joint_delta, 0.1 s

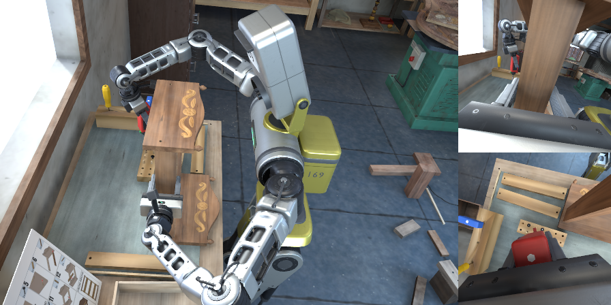R joints 105 42 -119 78 -74 97 3, 458 -316 228, -33 -18 -93, -48 88 0, 42. L joints 77 64 -104 117 9 38 58, 352 57 297, -2 -100 0, -100 2 0, 60. Torso joints 465. Base. Camera 282 883 1166, -9 -74 -67, -99 2 11

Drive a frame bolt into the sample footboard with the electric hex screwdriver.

R502514499537497493523490 L502498498497498506503490 B500500500
